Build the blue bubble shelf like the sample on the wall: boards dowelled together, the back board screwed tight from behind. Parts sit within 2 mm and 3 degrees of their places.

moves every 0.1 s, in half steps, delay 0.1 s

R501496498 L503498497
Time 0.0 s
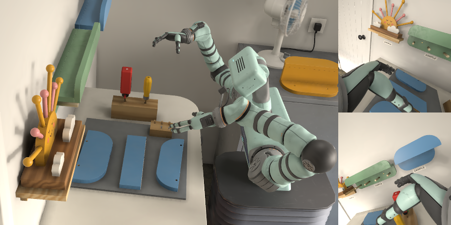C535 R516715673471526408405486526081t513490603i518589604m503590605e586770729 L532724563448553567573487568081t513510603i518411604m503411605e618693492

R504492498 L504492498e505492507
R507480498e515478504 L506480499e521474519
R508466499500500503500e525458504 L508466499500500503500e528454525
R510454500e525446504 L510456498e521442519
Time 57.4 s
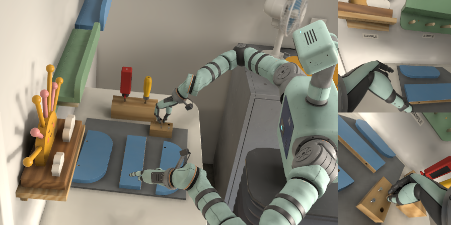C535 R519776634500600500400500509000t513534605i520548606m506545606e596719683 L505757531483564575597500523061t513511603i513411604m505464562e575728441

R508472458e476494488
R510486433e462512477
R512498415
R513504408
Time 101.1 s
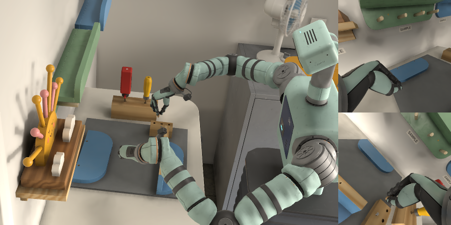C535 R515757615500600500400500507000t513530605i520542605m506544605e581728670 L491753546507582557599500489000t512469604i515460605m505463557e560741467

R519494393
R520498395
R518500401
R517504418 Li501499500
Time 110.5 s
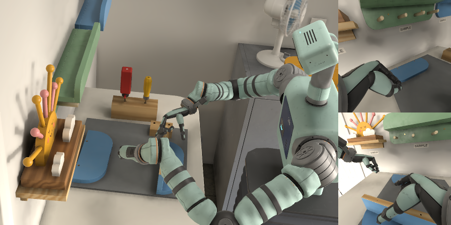C535 R524752577494565424400500507058t513491604i514587605m505536566e592752664 L491753546507582557599500489000t512469603i516460605m505463557e560741467

hold
Rm500501497
hold
Li500499500
hold
R496498502500504500500t500509501i500495501 L503500503499500502500
R482498506501514498500 L502504510499502502500
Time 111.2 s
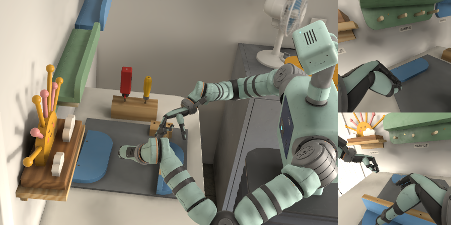C535 R523752577494565424400500509058t513491604i513587605m505537562e592752664 L491753546507582557599500489000t512469603i516460605m505463557e560741467

R468500511504524498500t500508501i500495501 L502510514497506500500
R458502515504530498500t500506500i500498499 L502516520496508502500
R451504517504536498500t500505500i500501499 L501518524496508502500
R448502517504538498500t500505500i500502499 L501518524494510501500
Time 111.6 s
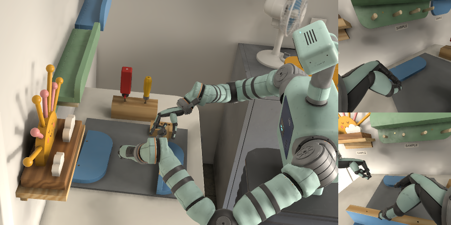C535 R514753581479567429405501530044t513501604i513578607m505537562e588754658 L491757550509584554599500483000t512469603i516460605m505463557e559742470

R448502517505538497500t500506500i500503498 L503518525494510501500
R448502517507538498500t500505500i500503498 L503518525495508503500
R449504516506538499500t500505500i500505498 L503518525495508503500
R449502516504538498500t500504500i500508498 L504518524496510502500
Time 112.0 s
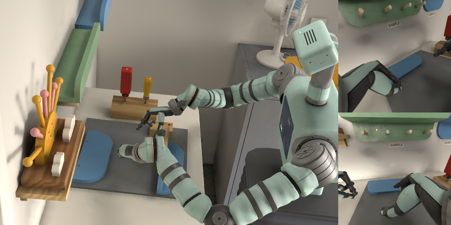C535 R501755585462570440417502555038t513506604i513577607m505537562e582755649 L491762556511586550597501476000t512469603i516460605m505463557e558743475

R448502517505538497500t500504500 L502518522496510502500
R446502516507538498500 L501518524496508502500
R441508519506536499500t500503500 L503518525494508501500
R430522523504532498500t500504500e464478458 L503518525494508501500
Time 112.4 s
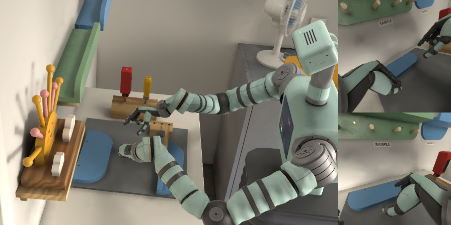C535 R488756589449573455435501576037t513510604i513583606m505537562e575755638 L491767561514588546595500469000t512469603i516460605m505463557e557743480

R419534527503524500500e463468470 L503518525496510502500
R415544529502514501500e465464480 L503518525496510502500
R418550529e468462482 L502518522495508503500
R423550528e469462478 L502516522495508503500
